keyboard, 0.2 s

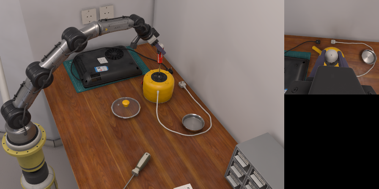R 123 891 1267, 52 80 31, 44 6 -90, 33. Camera 1934, 2 69 73, 100 -3 0

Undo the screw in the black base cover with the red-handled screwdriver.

> s1 i1 e15 j1 x33
